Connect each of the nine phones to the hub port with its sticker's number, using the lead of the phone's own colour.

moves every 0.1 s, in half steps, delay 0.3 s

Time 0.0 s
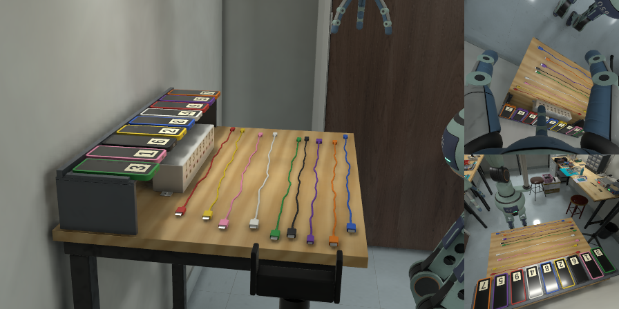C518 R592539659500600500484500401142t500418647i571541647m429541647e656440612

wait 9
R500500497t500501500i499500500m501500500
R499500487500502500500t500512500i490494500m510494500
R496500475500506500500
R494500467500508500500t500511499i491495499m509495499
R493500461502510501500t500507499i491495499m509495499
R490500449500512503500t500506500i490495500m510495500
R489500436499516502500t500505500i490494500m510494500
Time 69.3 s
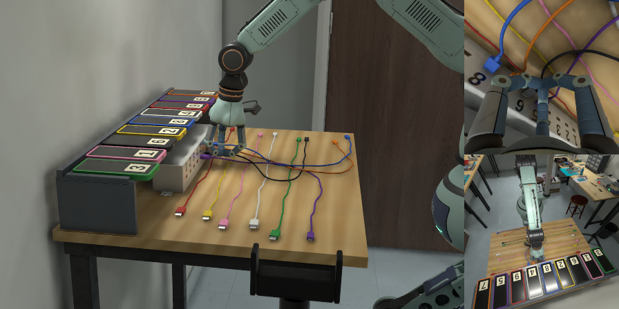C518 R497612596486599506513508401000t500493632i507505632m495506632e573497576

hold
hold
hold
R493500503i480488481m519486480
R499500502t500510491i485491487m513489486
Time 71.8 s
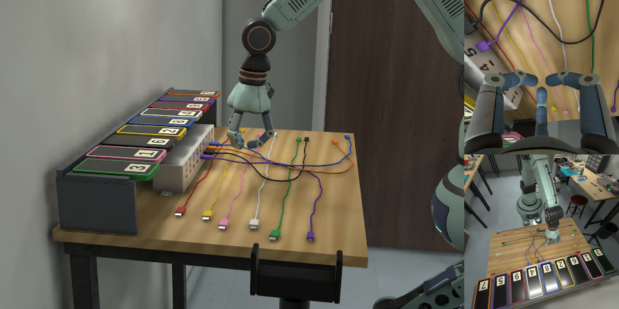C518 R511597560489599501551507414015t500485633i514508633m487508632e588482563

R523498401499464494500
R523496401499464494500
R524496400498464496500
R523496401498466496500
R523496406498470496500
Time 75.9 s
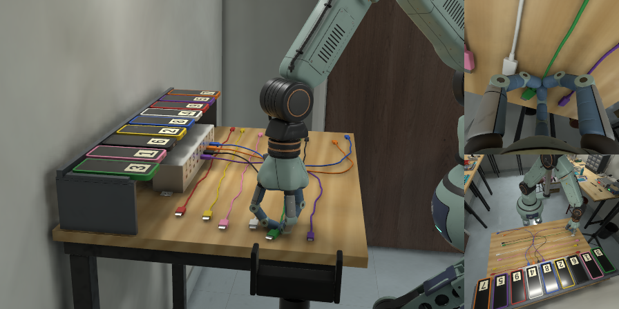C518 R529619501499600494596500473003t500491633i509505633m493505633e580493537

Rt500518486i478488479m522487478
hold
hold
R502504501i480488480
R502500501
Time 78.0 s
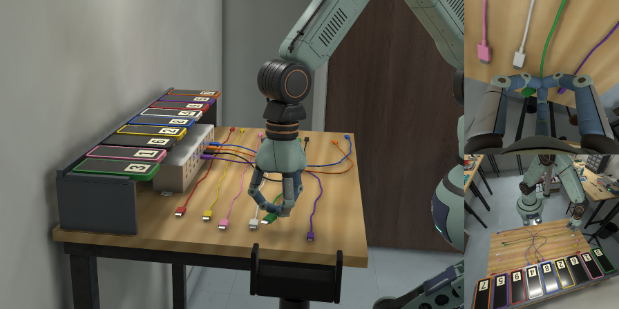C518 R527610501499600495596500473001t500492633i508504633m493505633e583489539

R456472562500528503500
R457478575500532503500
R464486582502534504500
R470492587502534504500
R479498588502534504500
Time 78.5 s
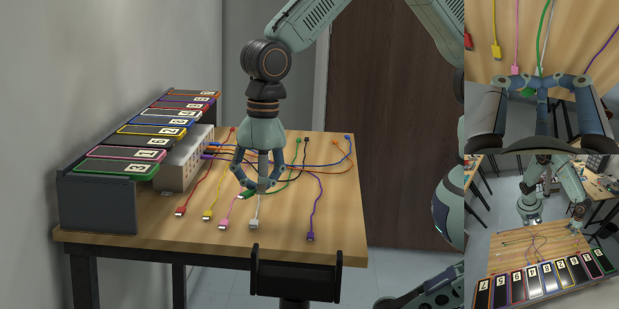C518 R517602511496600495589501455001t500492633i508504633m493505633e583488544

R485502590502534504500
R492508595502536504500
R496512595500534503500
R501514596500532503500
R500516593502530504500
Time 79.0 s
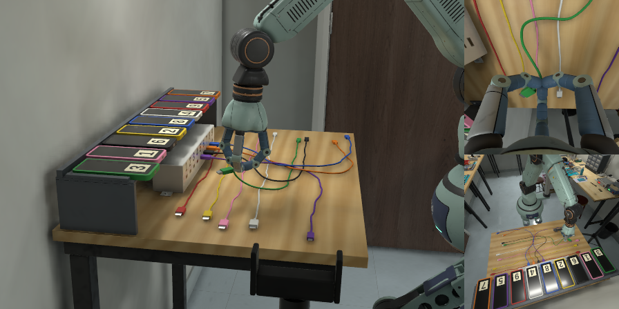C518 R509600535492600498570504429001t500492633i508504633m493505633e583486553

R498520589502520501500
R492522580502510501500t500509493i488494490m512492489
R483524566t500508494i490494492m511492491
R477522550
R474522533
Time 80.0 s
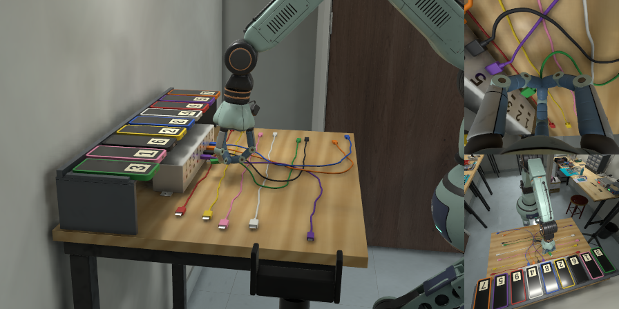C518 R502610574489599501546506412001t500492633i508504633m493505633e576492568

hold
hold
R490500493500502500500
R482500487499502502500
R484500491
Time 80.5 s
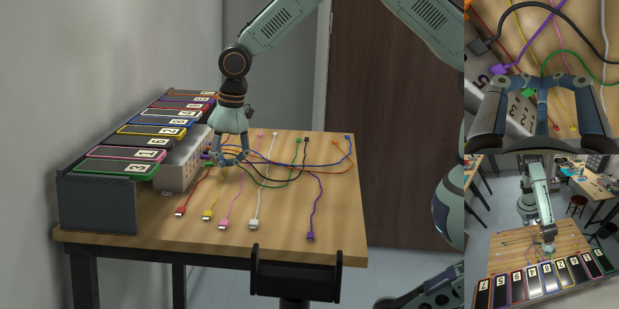C518 R499612574489599502546507412001t500492633i508504633m493505633e574495568

R490500497
R493500500
R493500500
R494500501
R494500501500502500500
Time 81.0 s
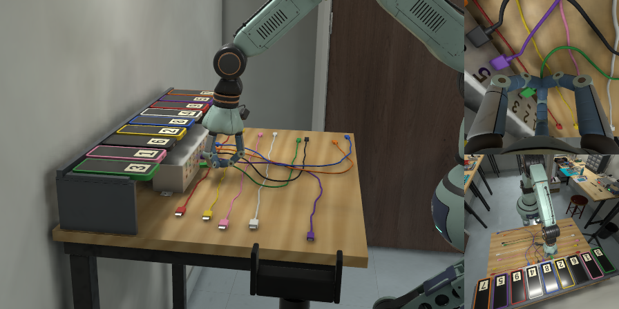C518 R496612573488599501546507411001t500492633i508504633m493505633e572496567

R495500497500510500500
R496500492500518503500
R497500490500522503500t500509493i488494490m512492489
R497500490500524503500t500511492i486492488m514490487
R495502489500524503500t500512491i485491487m516489485
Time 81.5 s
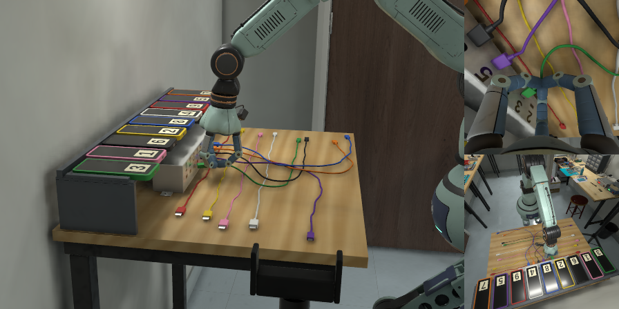C518 R495612572488599502541507409001t500492633i508504633m493505633e572497567

R494500488500522503500t500514489i483490484m518488483
R493500490500522503500t500515488i481489482m520487481
R490500490500522503500t500516486i479488479m521486478
R492500494500514500500
R494500498500504500500
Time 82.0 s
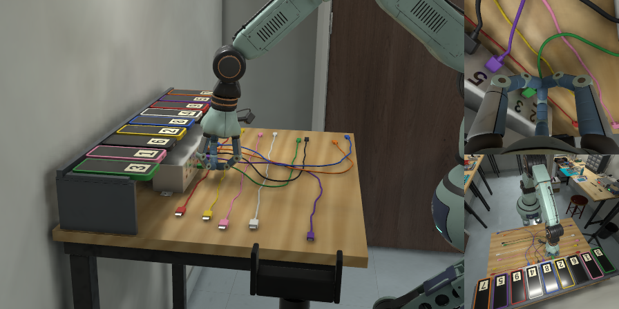C518 R495612570487599505520508402000t500493633i507504633m494505633e572497565

Ri480488480
hold
hold
R489498502
R486498502
R483498503
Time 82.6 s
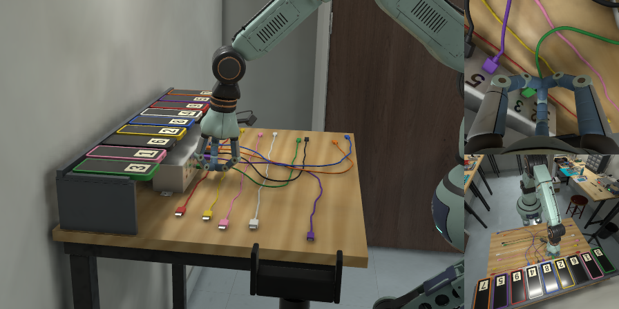C518 R494613568487599506512508401000t500493633i507504632m494505633e571497564

R482498502
R479498502t500516487
R480500503
R483498503
R483498503
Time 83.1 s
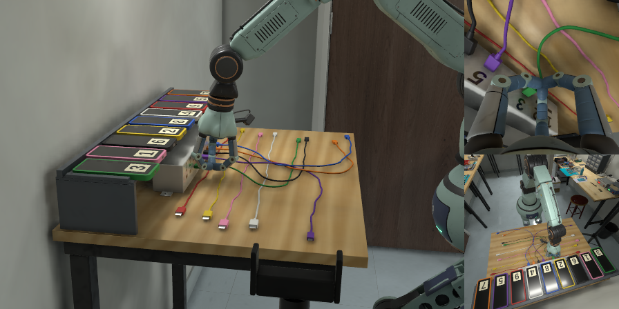C518 R493612569487599506512508401000t500493633i507505632m494505633e571498564

Rm521486478
hold
R486498502
R492498501t500510491i485491486m515489485
R497498500t500500497i496497495m503496494
R500498500t500492500i505502500m494501499
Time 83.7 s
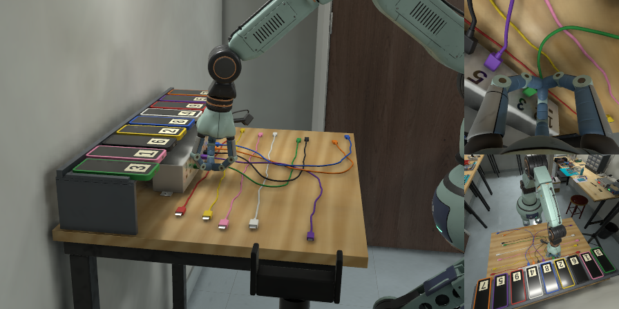C518 R492612569487599506512508401000t500493632i507505632m494506633e570499564

R503498500t500491500i506504500m492502499
R503496500t500492501i506504501m491503501
R503494500t500497500m495502501
R504486498i501501500m499501501
R507478497t500501500
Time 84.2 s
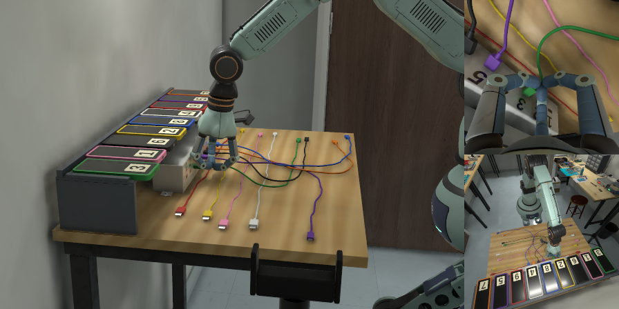C518 R493612569486599506512508401008t500487632i511506632m491506631e571498564

R510474497
R513472495i499499500
R518470488500496500500
R522470476500490500500
R524472463500480497500
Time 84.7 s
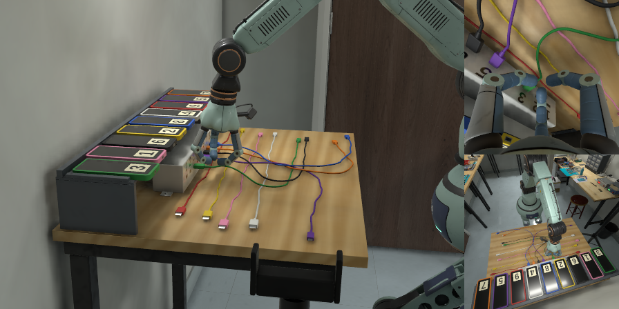C518 R494608568486599506512508401016t500484632i514508632m486508633e574495564

R525474451501470496500
R522482445501464496500
R519488445498464496500
R518492447498464496500
R517492448500464497500
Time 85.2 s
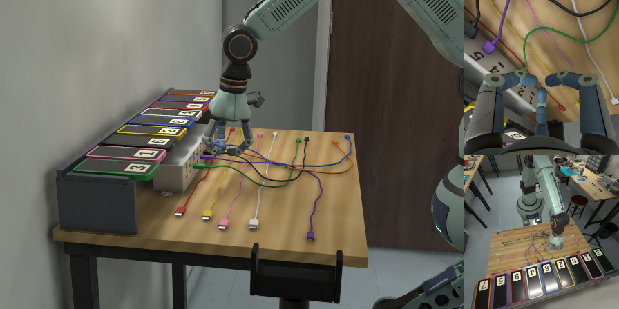C518 R500600560487599504527508404015t500485632i513507633m486508633e580488561

R516494450500466497500
R516496450499466494500
R516496450499464494500
R516494450498464496500
R516494450500464497500
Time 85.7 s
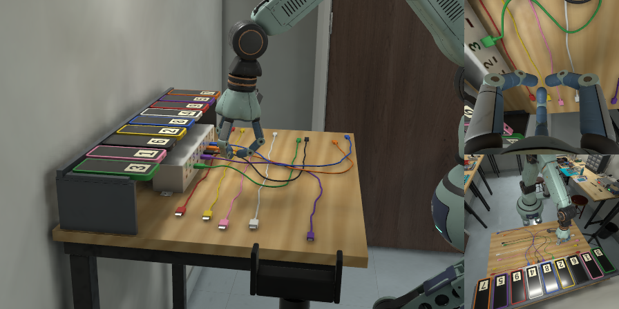C518 R505597545489599500558507419015t500485632i513507633m486508633e583485557

R516496450500464497500
R515496447498464496500
R517494448498466496500
R516496446500466497500
R518496444500466497500
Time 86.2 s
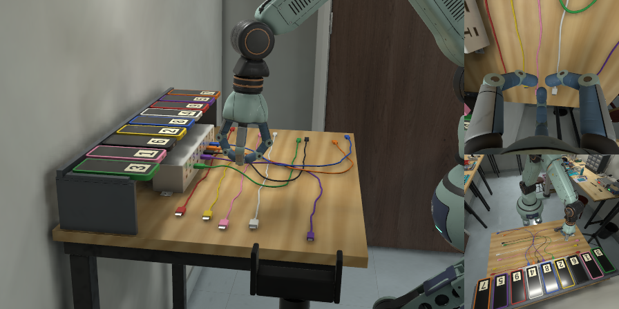C518 R510596531493600497582504443015t500485632i513507633m486508633e584485552

R516498446500468497500
R516502450500472497500
R512512459500480497500
R509518470500488497500
R506514485498494499500
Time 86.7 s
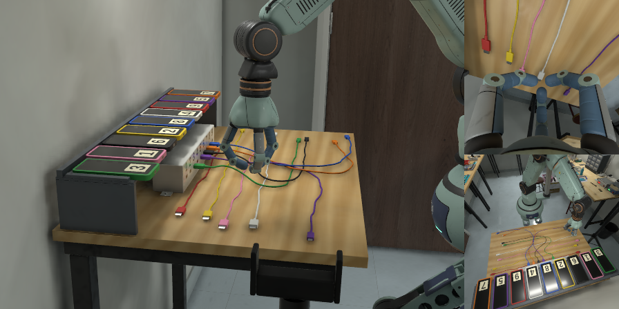C518 R515595516497600495596501473015t500485632i513507633m486508633e585485547

hold
R500500500
hold
R500504500
R501518506500498500500
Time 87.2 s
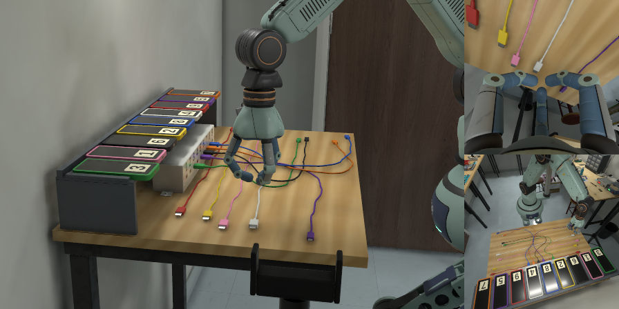C518 R517598509499600495599500483015t500485632i513507633m486508633e583487544

R500534510
R501546513500498500500
R502552514500496500500
R503550510500496500500
R503544507
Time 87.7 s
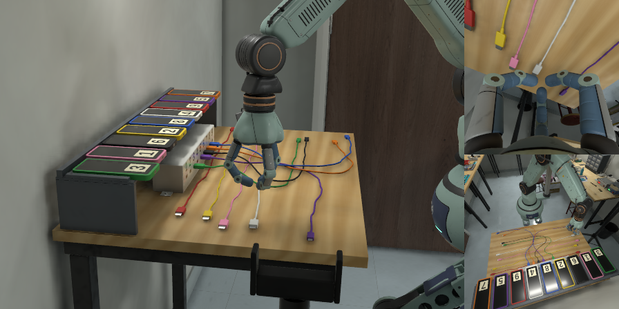C518 R517601510499600494599500484015t500485632i513507633m486508633e582488544

R502536504
R500528503
R500524500
R500520500
R500516500
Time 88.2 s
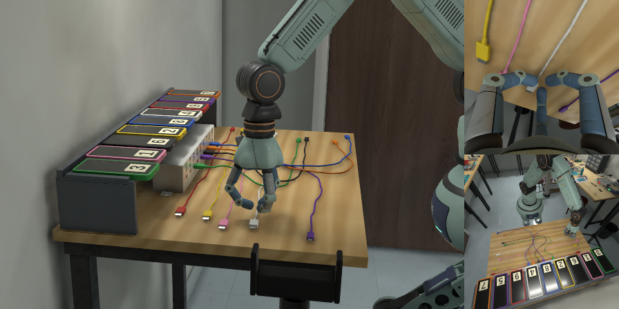C518 R518614513500600494599500486015t500485632i513507633m486508633e577493543

R500512500
R500508500
R500504500
hold
Ri501501501
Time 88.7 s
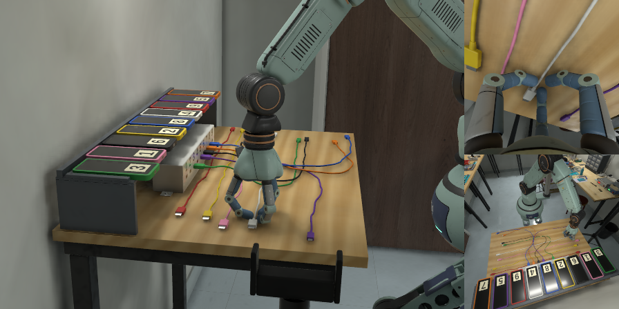C518 R518619513500600494599500486015t500485632i513507632m487508633e575496542

Rt500504501i497498501m504497500
hold
Rt500504501i497498501m504497500
Rt500504500i496498501m505497500
Rt500504500i496498501m505498500
Rt500505500i496497500m505497500
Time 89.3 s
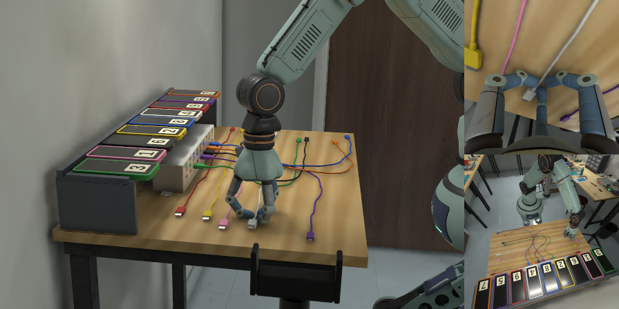C518 R518619513499600494599500486009t500488632i511506632m489506633e575496542

Rt500505500i496497500m505497499
Rt500501499i499499499m506497499
Rt500507495i491494493m510494492
Rt500513490i483490485m517490484
Rt500518485i478487478m522487477
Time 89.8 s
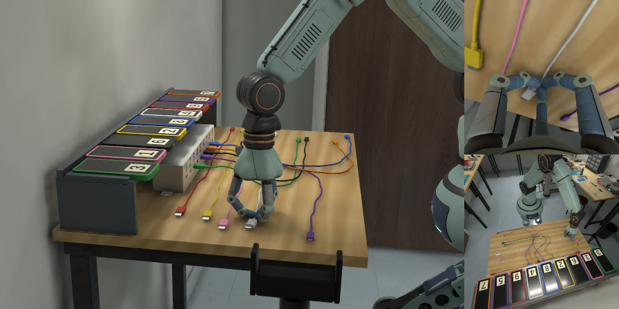C518 R518618513499600494599500486003t500491634i508505634m492505634e575495543

Rt500517486i478488479
Rt500516487
Ri479489481m521487479
hold
hold
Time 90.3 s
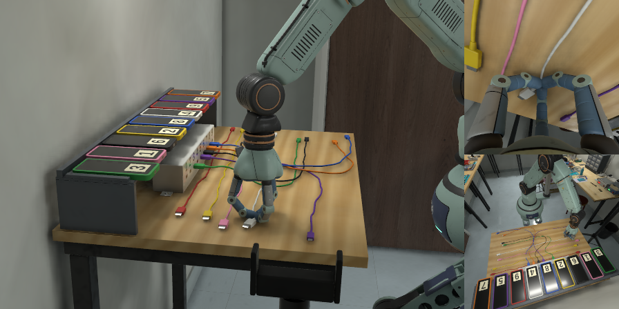C518 R518619513499600494599500486000t500493632i507503632m494504633e575496542

R500498500
R500492500
R500484500
R500478500
R500472500
R500470500500498500500
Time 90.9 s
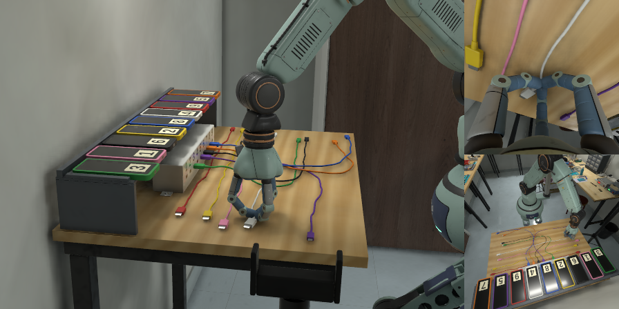C518 R518618513500600494599500486000t500493632i507503632m494504633e575495543

R500482500
hold
hold
hold
hold
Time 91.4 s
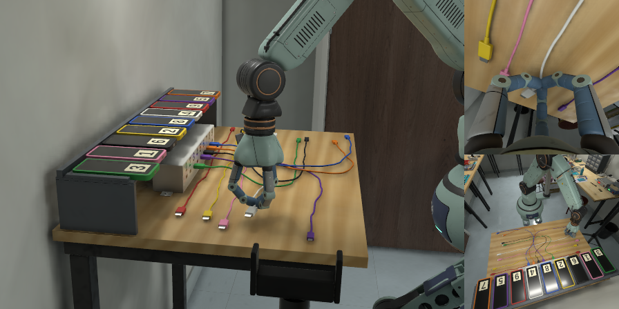C518 R518612513500600494599500487000t500493632i507503632m495504633e578492544

R504488505500502500500
R507476510500504500500
R515474523500510500500
R523480536502516501500
R532484552502524501500
R538486564500530500500
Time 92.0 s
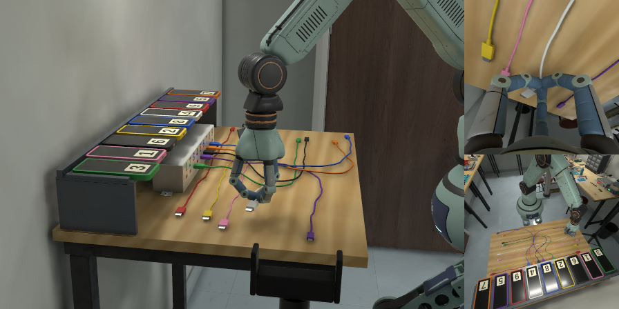C518 R519609515499600494599500485000t500493632i507503632m495504633e580490545

R538486571500534500500
R536490574502536501500
R526492574502536501500
R514494574503536500500
R500496576503538500500
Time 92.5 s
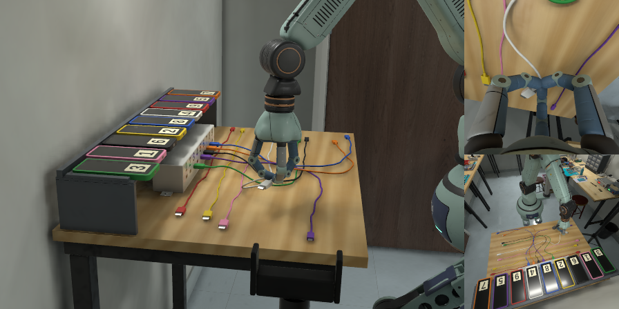C518 R528604531497600495591501459000t500493632i507503632m495504633e589482552

R487500577502538501500
R474500575502536501500
R465502573502536501500
R458504573503538500500
R451506573502538501500
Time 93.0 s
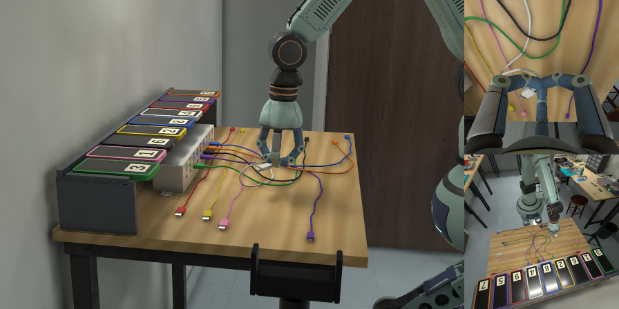C518 R529603552495600497571502430000t500493632i507503632m495504633e593478560

R445508571502532501500
R442510572503524502500
R445514557502514501500
R449518545
R458518529502500501500
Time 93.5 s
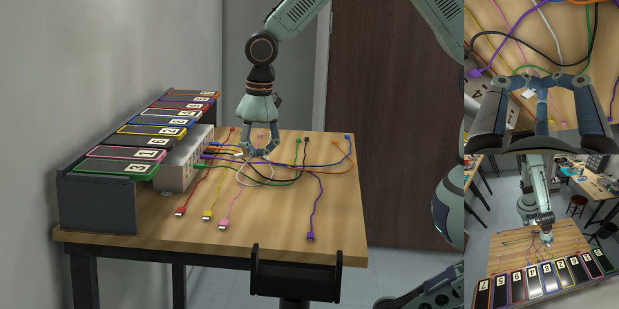C518 R516605572494600500544503410000t500493632i507503632m495504633e586484566

R466518517
R473516508
R478512504
R486508502
hold
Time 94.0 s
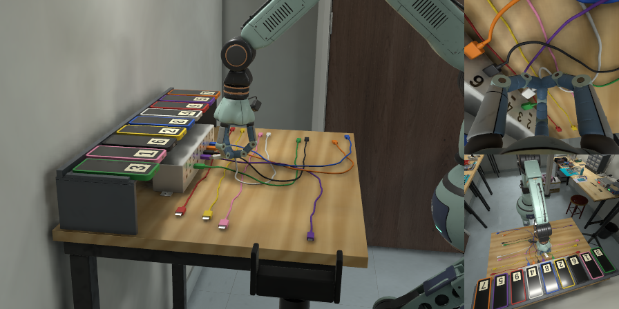C518 R504610582494600501541503409000t500493632i507503632m495504633e576493571

hold
hold
hold
R494500498509500501500
R491500496517500504500
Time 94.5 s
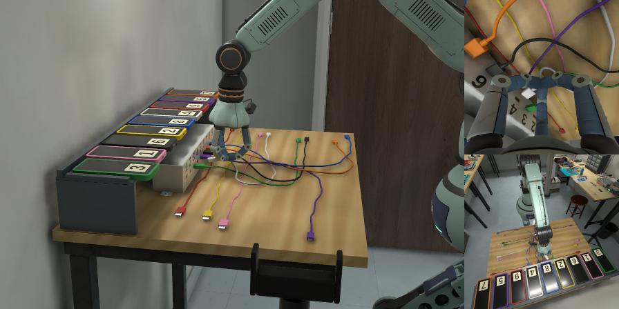C518 R501611582494600501541504409000t500493632i507503632m495504633e574496571

R491502496521502505500
R490502497521502505500
R490500500
R493500500504500501500
R494500501
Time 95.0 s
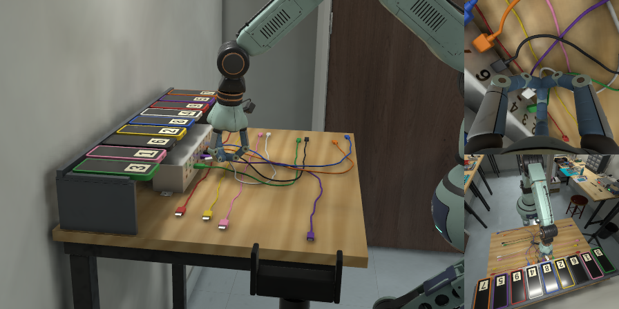C518 R499611582491599513540516410000t500493632i507503632m495504633e573495569

R494500501
R493500503
R493500500499500502500
R493502495495508507500
R497504490491516509500t500514489i481490483m519488481
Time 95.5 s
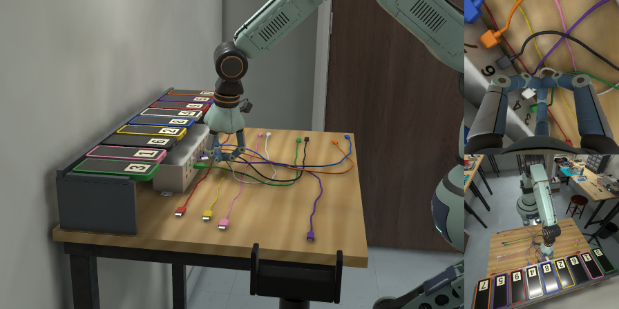C518 R497611582490598517540519410000t500493632i507503632m495504633e572496567

R496504488489520509500t500512491i484492486m516490485
R495506487488522511500t500514489i482491484m518489482
R495506487488520514500t500515488i480490482m520488480
R492504487489518512500t500516487i479489480m520487478
R493502493493512507500
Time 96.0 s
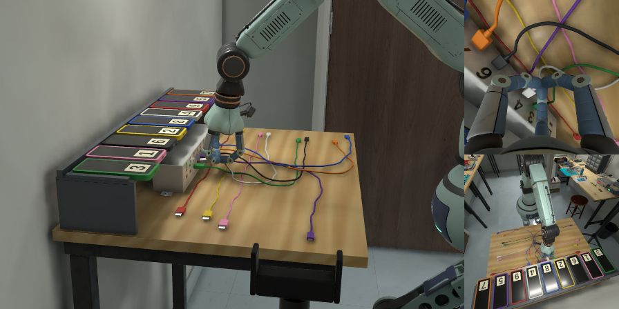C518 R496612580486598512527515405000t500493632i507503632m495504633e573496568

hold
hold
R491498499
R486498500
R483500500
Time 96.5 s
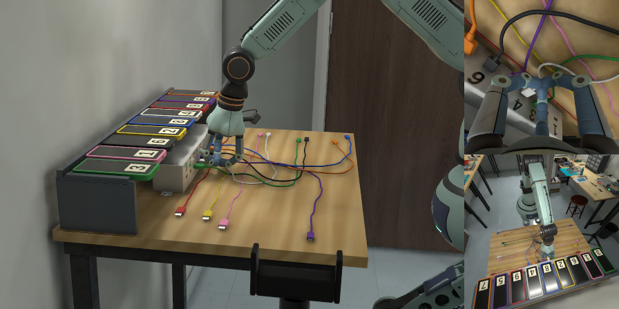C518 R496613578480598507516510402000t500493632i507503632m495504633e574495568

R482500502m520487479
R482500502
R482500502
hold
hold
